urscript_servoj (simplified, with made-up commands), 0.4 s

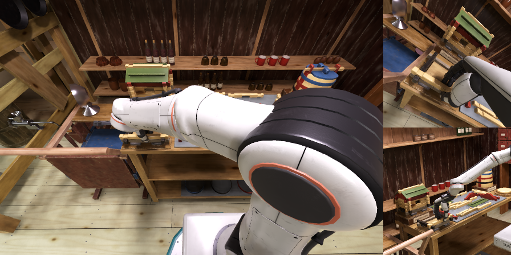R joints -49 4 117 -56 47 67, 483 355 73, 1 2 -100, 100 0 1, 26, tips 21 43 177, 34 90 178, 9 91 178, -14 59 87, -31 57 79. Torso joints 369. Base. Camera 20 157 634, 67 -1 -74, -1 -100 0
servoj([-0.8542, 0.0666, 2.0423, -0.9857, 0.8228, 1.1646])
rq_move(206)
set_thumb([0.021, 0.043, 0.177])
set_index([0.034, 0.090, 0.178])
set_middle([0.009, 0.091, 0.178])
set_ring([-0.014, 0.059, 0.087])
set_little([-0.031, 0.057, 0.079])
set_torso([0.369])
set_base([0.000, 0.000, 0.0000])

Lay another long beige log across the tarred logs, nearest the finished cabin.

servoj([-0.8018, -0.0126, 2.0370, -0.9187, 0.8601, 1.0173])
rq_move(205)
set_thumb([0.021, 0.042, 0.177])
set_index([0.033, 0.090, 0.178])
set_ring([-0.014, 0.059, 0.092])
set_little([-0.031, 0.056, 0.084])
set_base([0.000, 0.000, 0.0003])
